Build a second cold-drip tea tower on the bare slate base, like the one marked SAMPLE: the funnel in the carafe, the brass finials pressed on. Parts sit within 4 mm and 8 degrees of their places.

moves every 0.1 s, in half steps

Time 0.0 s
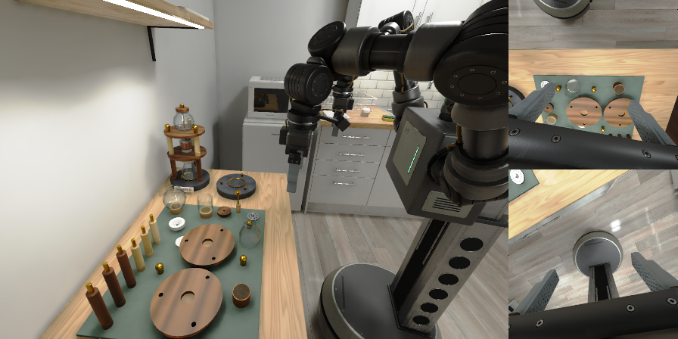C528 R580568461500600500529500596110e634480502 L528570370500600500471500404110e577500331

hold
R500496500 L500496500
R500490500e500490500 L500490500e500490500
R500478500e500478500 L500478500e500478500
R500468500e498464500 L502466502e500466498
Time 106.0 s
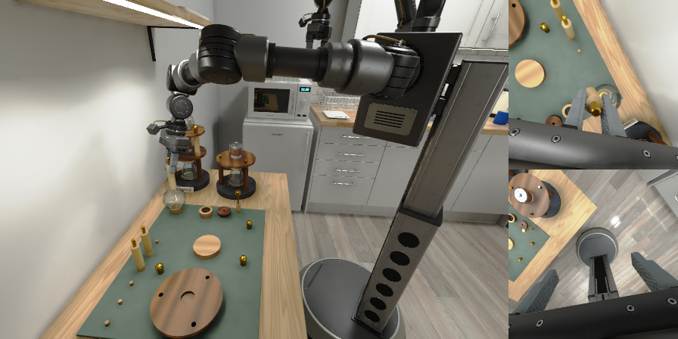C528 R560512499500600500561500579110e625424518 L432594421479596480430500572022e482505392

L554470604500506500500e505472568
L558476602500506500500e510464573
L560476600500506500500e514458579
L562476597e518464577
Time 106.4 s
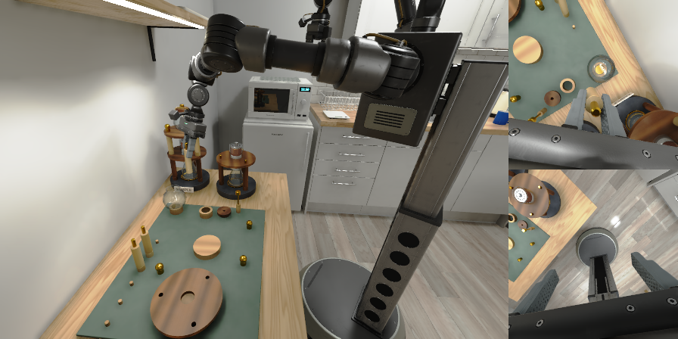C528 R560512499500600500561500579110e625424518 L441589438478595480433500574022e484498406

L560476602500504500500e523468584
L556478604e529472592
L551478606e534480598
L547480609500502498500e540488597
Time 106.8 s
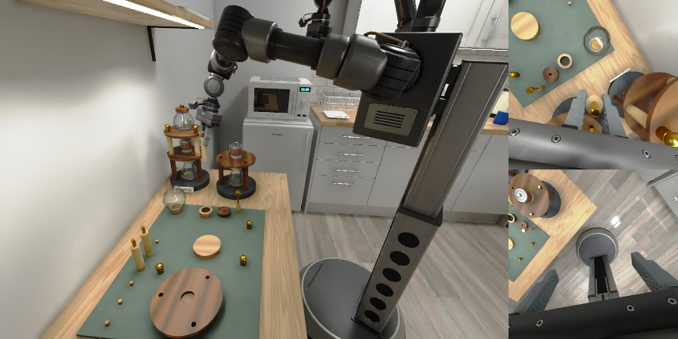C528 R560512499500600500561500579110e625424518 L454584460477595481435500576022e489493423

L547482609e548488603
L549488608e554494602
L553488606
L564494599
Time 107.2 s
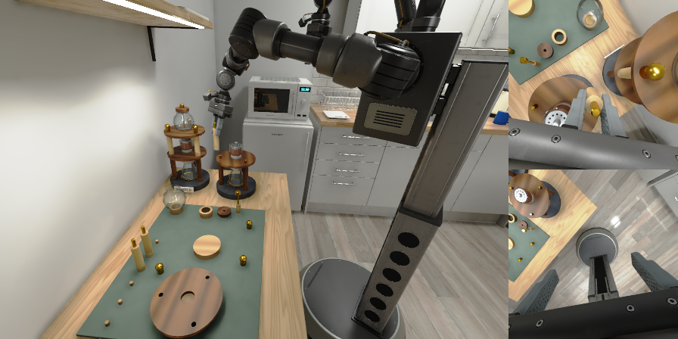C528 R560512499500600500561500579110e625424518 L461582479478596481435500576022e499492442

L575498590500498502500
L588504571e551500562
L596510549500498500500e539490541
L592512523e522484518
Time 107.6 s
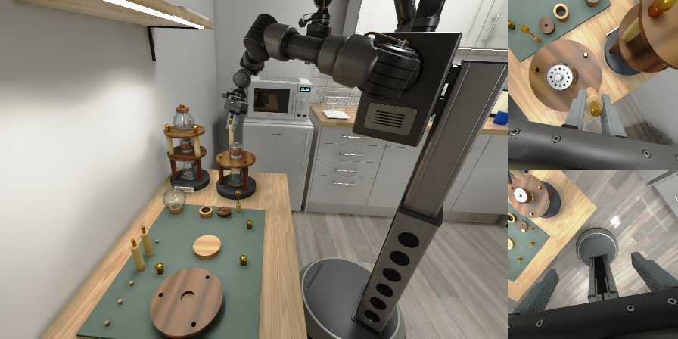C528 R560512499500600500561500579110e625424518 L479582496477595480435500576022e508493455

L572512502e506488504
L546508494e502488498
hold
hold
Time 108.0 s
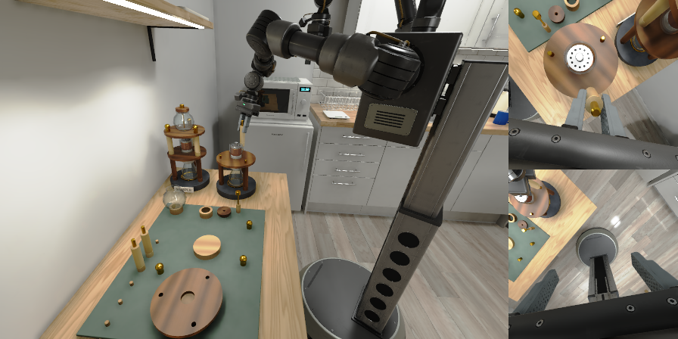C528 R561512499500600500561500579110e625424518 L489584496477595480434500576022e509490455

L500500500500498500500
hold
hold
L500508500
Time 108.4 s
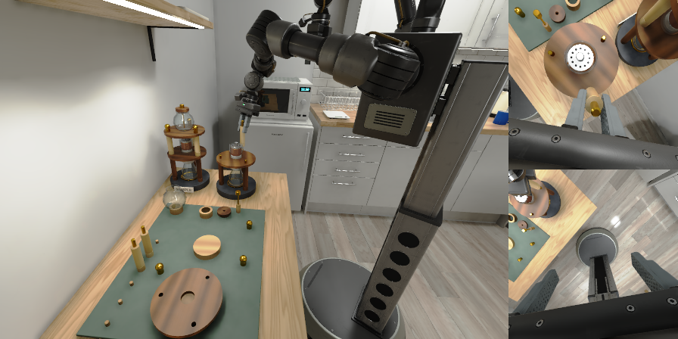C528 R561512499500600500561500579110e625424518 L489584496478595480434500575022e509491455

L500518500
L500522500
L500520500
L500516500
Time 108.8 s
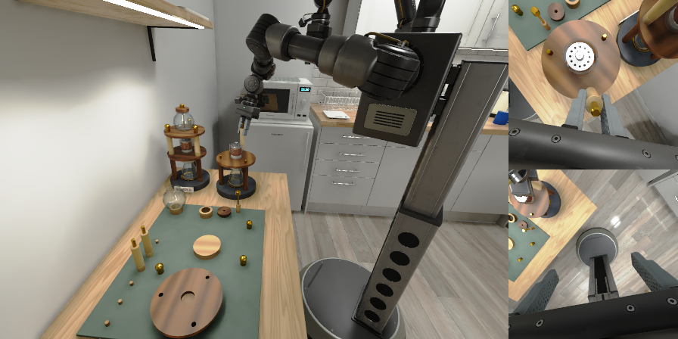C528 R560512499500600500561500579110e625424518 L489588496478595480434500575022e509493456

L502518500
L500518500
L500520500
hold
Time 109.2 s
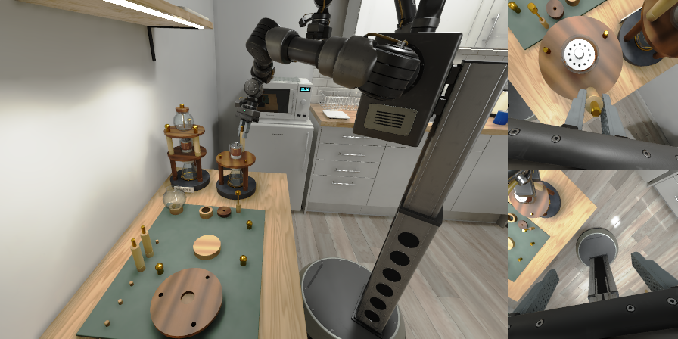C528 R561512499500600500561500579110e625424518 L489591496478595480434500575022e509496456

L500506500
hold
hold
L500500500500500500513
hold
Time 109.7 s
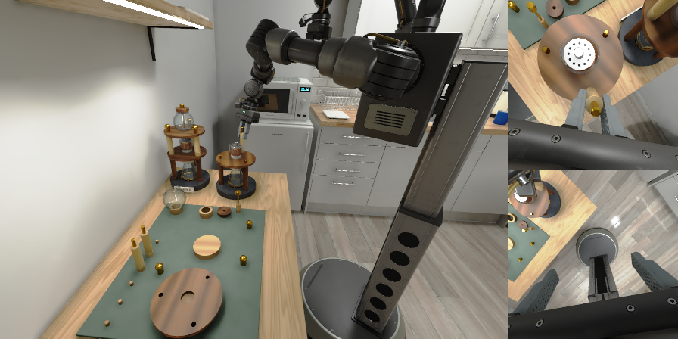C528 R561512499500600500561500579110e625424518 L489592496477595480434500575022e509496457

hold
L500496500
L500478500
L500456498
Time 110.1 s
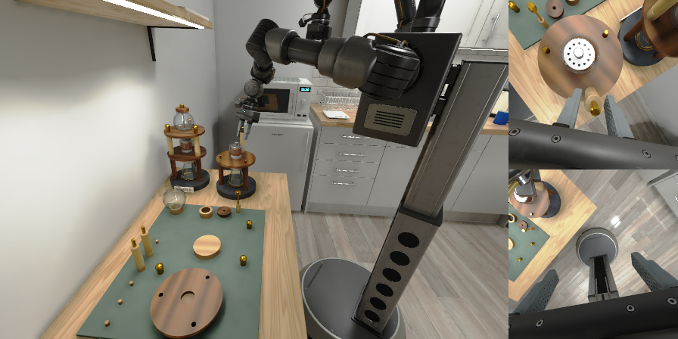C528 R560512499500600500561500579110e625424518 L489591496478595480434500575035e509495456

L494440494
L485438483500500500507
L459448461
L435462439
